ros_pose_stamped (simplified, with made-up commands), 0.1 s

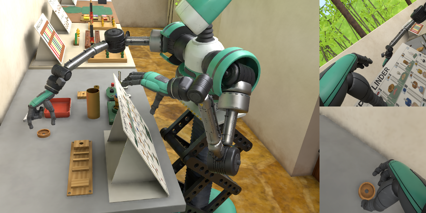R 683 -151 872, -1 29 -96, 100 -1 -1, 45, tips 15 5 124, 15 88 125, 6 43 74, -10 40 66, -22 39 60. L 410 206 1118, 31 -52 -80, -41 69 -60, 96, tips 15 12 123, 21 -106 124, 4 -106 125, -13 -107 122, -28 -104 102. Base. Camera 763 998 1536, -42 -78 -46, -90 44 7
right_pose: {position: {x: 0.6830, y: -0.1505, z: 0.8718}, orientation: {x: -0.703, y: -0.696, z: -0.100, w: 0.106}}
right_gripper: {position: 0.0453}
right_thumb: {thumb_x: 0.0154, thumb_y: 0.0055, thumb_z: 0.1245}
right_index: {index_x: 0.0151, index_y: 0.0882, index_z: 0.1255}
right_middle: {middle_x: 0.0062, middle_y: 0.0434, middle_z: 0.0742}
right_ring: {ring_x: -0.0100, ring_y: 0.0402, ring_z: 0.0663}
right_little: {little_x: -0.0216, little_y: 0.0391, little_z: 0.0598}
left_pose: {position: {x: 0.4100, y: 0.2060, z: 1.1177}, orientation: {x: -0.252, y: 0.914, z: -0.306, w: 0.084}}
left_gripper: {position: 0.0960}
left_thumb: {thumb_x: 0.0151, thumb_y: 0.0120, thumb_z: 0.1231}
left_index: {index_x: 0.0211, index_y: -0.1057, index_z: 0.1242}
left_middle: {middle_x: 0.0040, middle_y: -0.1062, middle_z: 0.1253}
left_ring: {ring_x: -0.0125, ring_y: -0.1069, ring_z: 0.1215}
left_little: {little_x: -0.0281, little_y: -0.1044, little_z: 0.1022}
base: {forward: 0.0000, left: 0.0000, turn_left: 0.000}

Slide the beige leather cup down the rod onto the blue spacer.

right_pose: {position: {x: 0.6822, y: -0.1508, z: 0.8603}, orientation: {x: -0.703, y: -0.696, z: -0.100, w: 0.106}}
right_thumb: {thumb_x: 0.0154, thumb_y: 0.0056, thumb_z: 0.1245}
right_index: {index_x: 0.0150, index_y: 0.0879, index_z: 0.1252}
right_middle: {middle_x: 0.0069, middle_y: 0.0434, middle_z: 0.0743}
right_ring: {ring_x: -0.0100, ring_y: 0.0399, ring_z: 0.0667}
right_little: {little_x: -0.0215, little_y: 0.0392, little_z: 0.0598}
left_pose: {position: {x: 0.4099, y: 0.2060, z: 1.1178}, orientation: {x: -0.252, y: 0.914, z: -0.306, w: 0.084}}
